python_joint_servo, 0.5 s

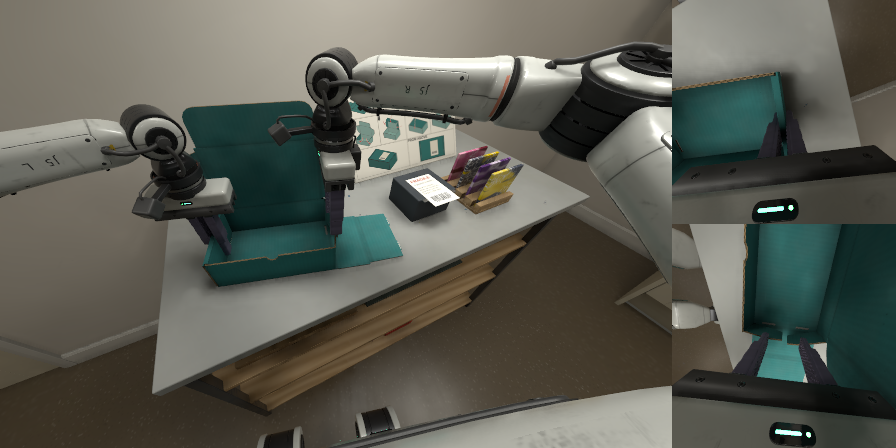R joints 103 20 -96 84 -77 90 -27, 488 -69 83, -1 1 -100, 100 -1 -1, 57. L joints 98 37 -99 94 -84 86 -125, 491 180 29, 1 1 -100, 0 100 1, 9. Torso joints 249. Base. Head -10 46. Camera 145 -14 420, 69 -12 -71, -17 -98 0
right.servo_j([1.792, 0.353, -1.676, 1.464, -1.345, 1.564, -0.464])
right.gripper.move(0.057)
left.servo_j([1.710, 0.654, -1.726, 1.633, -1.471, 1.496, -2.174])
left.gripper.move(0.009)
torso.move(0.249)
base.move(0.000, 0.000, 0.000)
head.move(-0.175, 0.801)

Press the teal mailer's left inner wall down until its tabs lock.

right.servo_j([1.831, 0.599, -1.606, 1.701, -1.358, 1.568, -0.763])
right.gripper.move(0.005)
left.servo_j([1.706, 0.659, -1.724, 1.638, -1.469, 1.491, -2.175])
left.gripper.move(0.001)
torso.move(0.248)
head.move(-0.172, 0.801)
